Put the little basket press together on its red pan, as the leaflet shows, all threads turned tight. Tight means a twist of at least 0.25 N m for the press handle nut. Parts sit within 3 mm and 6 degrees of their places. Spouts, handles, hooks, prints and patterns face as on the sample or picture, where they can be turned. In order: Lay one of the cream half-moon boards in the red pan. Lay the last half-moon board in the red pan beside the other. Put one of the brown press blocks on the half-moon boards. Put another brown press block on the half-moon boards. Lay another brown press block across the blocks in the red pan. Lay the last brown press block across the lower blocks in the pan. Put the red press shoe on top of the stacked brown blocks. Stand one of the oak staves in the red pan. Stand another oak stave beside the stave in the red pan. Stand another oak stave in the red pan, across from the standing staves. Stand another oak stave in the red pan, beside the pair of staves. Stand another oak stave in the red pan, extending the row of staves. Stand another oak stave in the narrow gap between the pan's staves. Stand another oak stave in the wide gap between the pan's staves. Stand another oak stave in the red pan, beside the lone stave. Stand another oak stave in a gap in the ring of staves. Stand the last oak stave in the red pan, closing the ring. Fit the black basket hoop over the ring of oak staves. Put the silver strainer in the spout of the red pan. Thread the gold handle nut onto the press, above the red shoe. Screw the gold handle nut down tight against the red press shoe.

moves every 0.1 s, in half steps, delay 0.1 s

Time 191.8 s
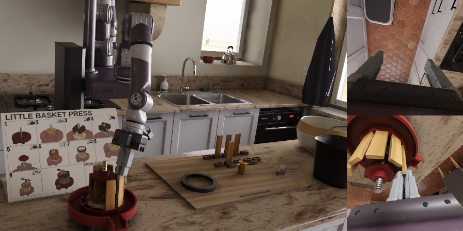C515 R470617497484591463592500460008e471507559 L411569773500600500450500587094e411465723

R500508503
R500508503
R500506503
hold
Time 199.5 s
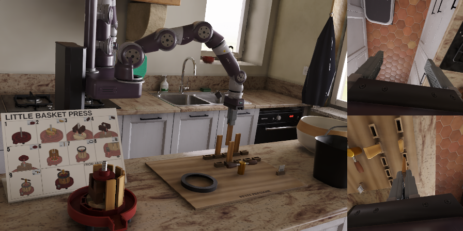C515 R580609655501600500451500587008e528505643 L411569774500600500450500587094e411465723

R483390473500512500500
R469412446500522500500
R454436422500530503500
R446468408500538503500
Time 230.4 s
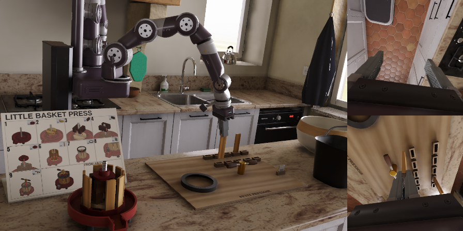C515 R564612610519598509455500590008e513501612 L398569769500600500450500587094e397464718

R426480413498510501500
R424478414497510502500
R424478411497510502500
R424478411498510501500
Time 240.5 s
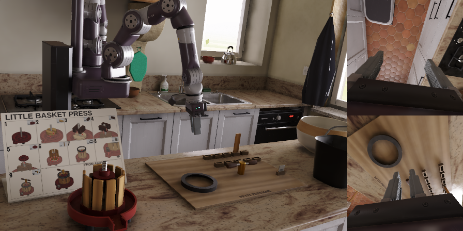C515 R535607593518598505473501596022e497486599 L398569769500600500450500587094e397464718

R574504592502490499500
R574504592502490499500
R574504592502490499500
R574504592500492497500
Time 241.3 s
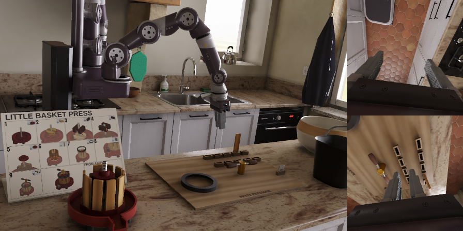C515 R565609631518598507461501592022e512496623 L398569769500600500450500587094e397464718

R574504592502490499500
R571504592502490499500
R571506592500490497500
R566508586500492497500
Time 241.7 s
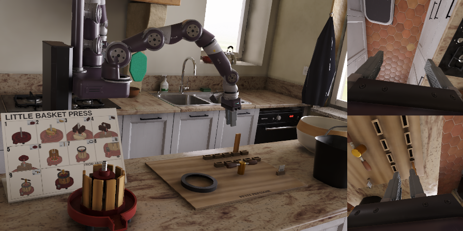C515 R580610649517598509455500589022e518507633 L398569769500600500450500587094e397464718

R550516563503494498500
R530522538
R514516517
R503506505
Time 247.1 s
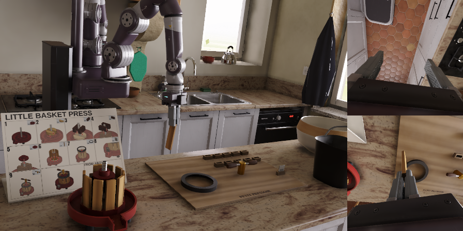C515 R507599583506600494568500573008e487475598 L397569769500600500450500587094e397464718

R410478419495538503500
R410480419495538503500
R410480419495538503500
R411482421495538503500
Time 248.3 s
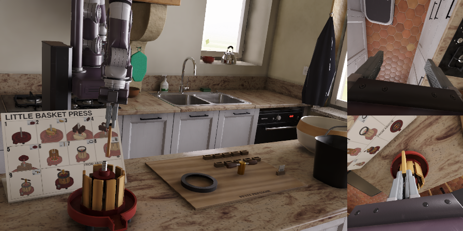C515 R452592534498599484600503505008e451473577 L397569768500600500450500587094e397464718

R432530418493540500500
R450544420493540500500
R473562428494540499500
R492574437494536499500
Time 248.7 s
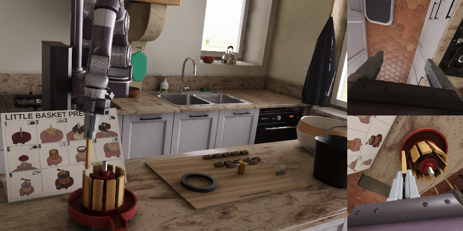C515 R439599518494598482597502477008e444481566 L397569768500600500450500587094e397464718

R503570459494526499500
R505554477496514498500
R504530492
hold
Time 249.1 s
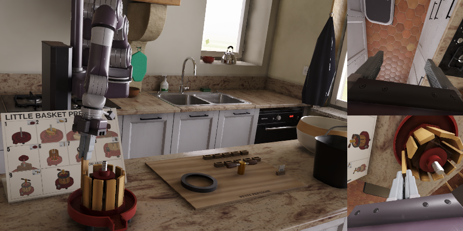C515 R439612510492598481592500462008e444494556 L397569768500600500450500587094e397464718

hold
R501498504
hold
R501500502500502500500
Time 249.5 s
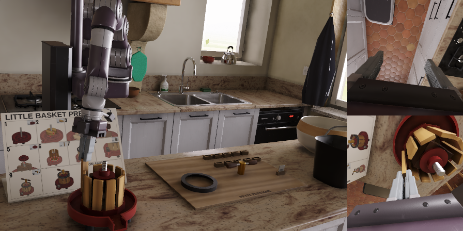C515 R439613510493598481592500462008e444495555 L397569768500600500450500587094e397464718

R506500501
R510502500
R512502499
R512502499500502503500
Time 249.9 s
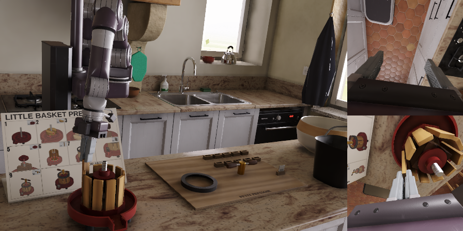C515 R441613510492598481592500461008e445495555 L397569768500600500450500587094e397464718

R510504500
R510506500
R508508501
R504508502
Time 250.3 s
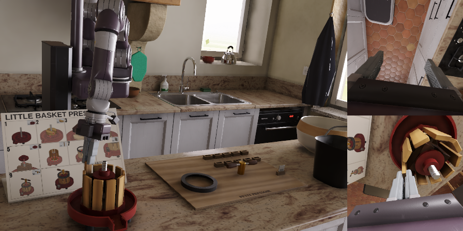C515 R443614509491598481592501460008e447497554 L397569768500600500450500587094e397464718

R500510503
R500510503
R500508503
R502508503
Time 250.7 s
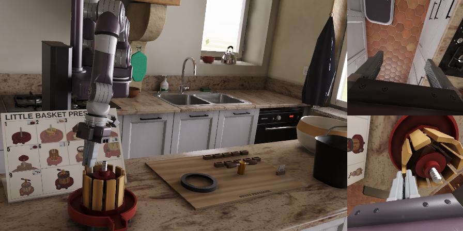C515 R443617509491598481592501460008e447499553 L397569768500600500450500587094e397464718

R502508503
R501508502
R500510503
R500510503
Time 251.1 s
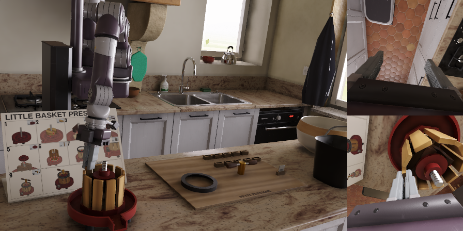C515 R443619509491598481592501460008e447500553 L397569768500600500450500587094e397464718

hold
R502500503
hold
hold
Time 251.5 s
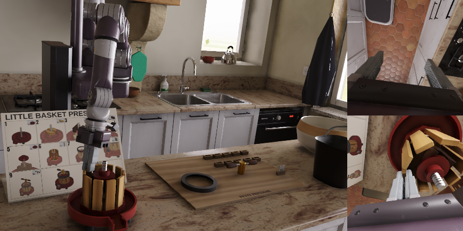C515 R443620509491598481592501460008e447502552 L397569768500600500450500587094e397464718

hold
hold
hold
R502498506
R503498508
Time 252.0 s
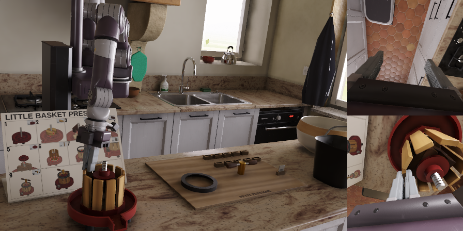C515 R443620509491598481592501460008e447502552 L397569768500600500450500587094e397464718

hold
hold
R502500506502500499510
R502500506502500499508
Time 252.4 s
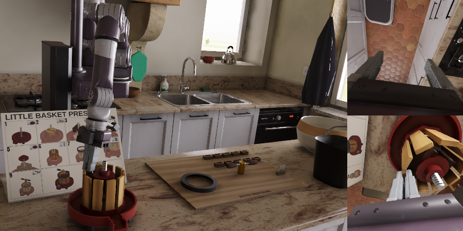C515 R443620509491598480592501460008e447502552 L397569768500600500450500587094e397464718

hold
hold
R501496504
R502482506
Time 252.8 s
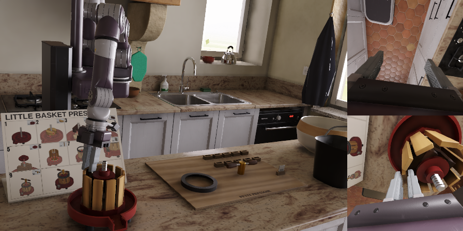C515 R443620510491598481592501460016e447502552 L397569768500600500450500587094e397464718

R504462509
R510436515500502500500
R519420516500504500500
R549436527502512496500
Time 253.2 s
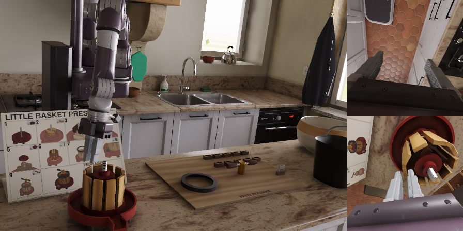C515 R444611511491598481591500460016e448495555 L397569768500600500450500587094e397464718

R581466541503522493515
R601498548504528492500
R607522546504530492500
R608534548504530492500
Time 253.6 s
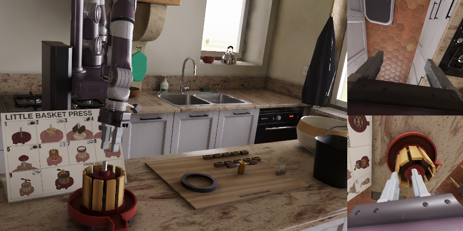C515 R460606519493598484584497446031e456488562 L397569769500600500450500587094e397464718

R605538548504530492500
R602538550504530492500
R602538550504530492500
R604536549504530492500
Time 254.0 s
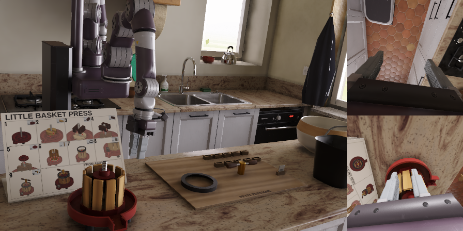C515 R482613528494599488570496429031e470493563 L397569768500600500450500587094e397464718

R604538549504530492500e573534509
R604538549504530492500
R604538549505528494500
R605538548505528494500
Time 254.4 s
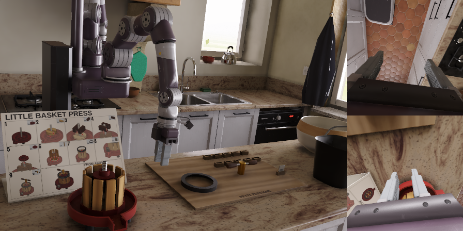C515 R503621538496600492554495416031e485500566 L397569768500600500450500587094e397464718

R604538549505530494500
R603538547505530494500
R604538549505530494500
R603538547505530494500
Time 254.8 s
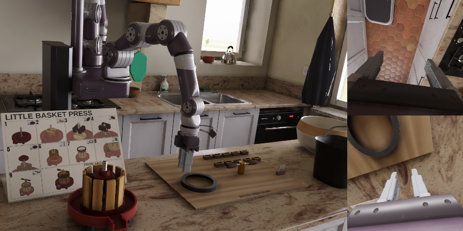C515 R524629547498600496535497406031e498510571 L398569768500600500450500587094e397464718

R600536547505530494500
R577536536504522495500
R546536523502514496500
R520524510
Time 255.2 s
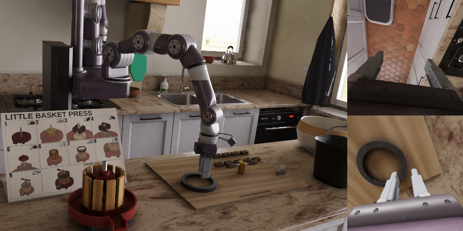C515 R542637555500600499518500402031e508521577 L398569769500600500450500587094e397464718

R505510504
hold
hold
hold
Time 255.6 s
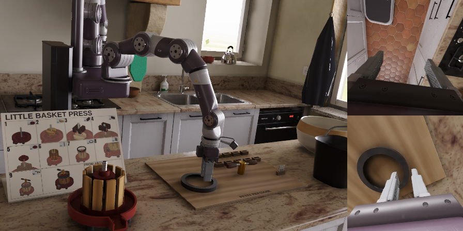C515 R544639556501600500516500401031e509525578 L398569768500600500450500587094e397464718

hold
hold
R497498500
hold
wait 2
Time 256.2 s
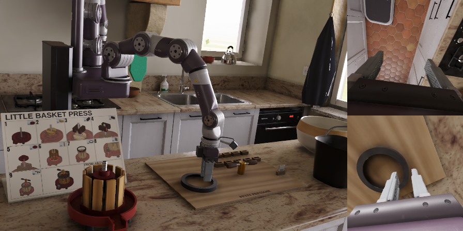C515 R543639555501600500516500401031e509525578 L398569768500600500450500587094e397464718

R493516500
R490534500500498500500
R490546500
R494544499
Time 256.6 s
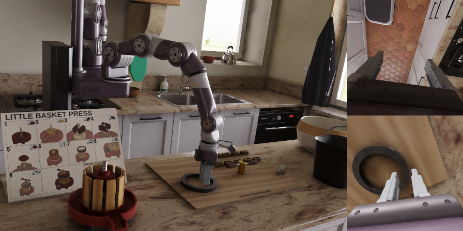C515 R542644555501600500517500401031e509528577 L398569769500600500450500587094e397464718

R497536500500500500500
R498526501
R497512502
hold
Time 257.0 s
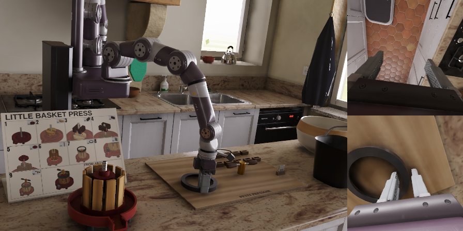C515 R542651555500600500517500401031e510535577 L398569768500600500450500587094e397464718

hold
hold
R498498501500500500469
hold
hold
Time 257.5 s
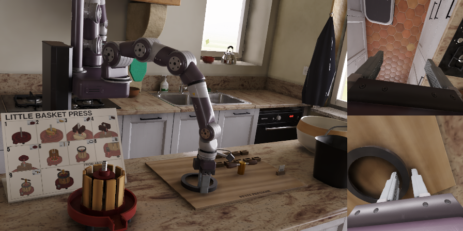C515 R542652555500600500517500401025e510536577 L398569769500600500450500587094e397464718

R498498501
R498494501
R494476499500498500500
R486454490500496500500
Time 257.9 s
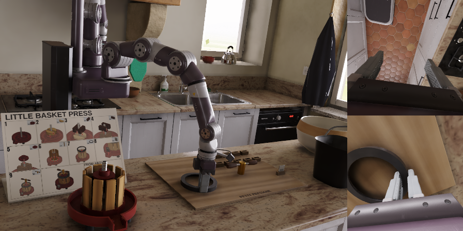C515 R542651555500600500517500401017e510536577 L398569768500600500450500587094e397464718

R462438471500486500500
R436432452503476500500
R423432440503470500500
R417434436501468502500
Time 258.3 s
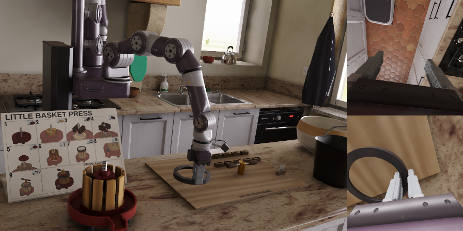C515 R533639548501600500529500404017e505525573 L398569769500600500450500587094e397465718

R419436438501468502500
R419434438501470502500
R421434438500470500500
R421434438500470500500
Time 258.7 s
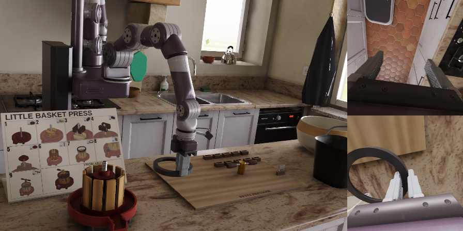C515 R517627534501600500550500414017e493512565 L398569768500600500450500587094e397464718

R420436439501470502500
R419434438501468502500
R420436437501468502500
R420436437501468502500
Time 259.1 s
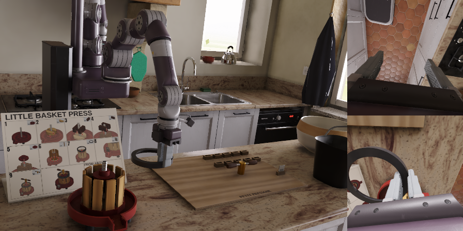C515 R501614521501600500569499427017e480503560 L397569768500600500450500587094e397464718

R420434437500468500500
R420436437498470501500
R416446434500468503500
R418462433501466502500
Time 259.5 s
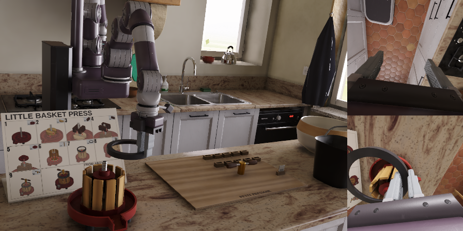C515 R484602508501600500583499444017e468498557 L397569768500600500450500587094e397464718

R430510444501472502500
R448554458498480501500
R473570480498490501500
R491556494
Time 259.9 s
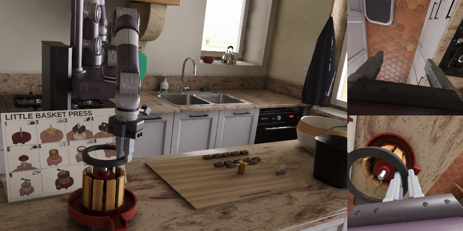C515 R471607497501600500592499461017e460504551 L397569768500600500450500587094e397465718

R500530503
hold
hold
hold
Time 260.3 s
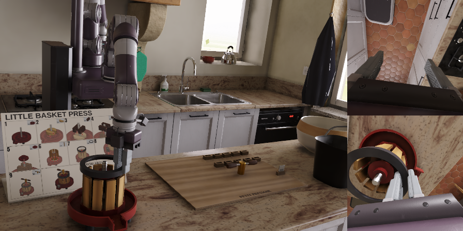C515 R471613497501600500592499461017e460510549 L397569768500600500450500587094e397465718

R500496503501500502500
hold
R502500503
R502504506500500503500
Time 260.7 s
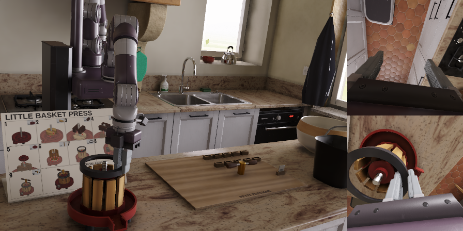C515 R471613497500600500592500461017e460510549 L397569768500600500450500587094e397464718

R502506506
R501506504501500502500
R501506504501500502500
R500508503
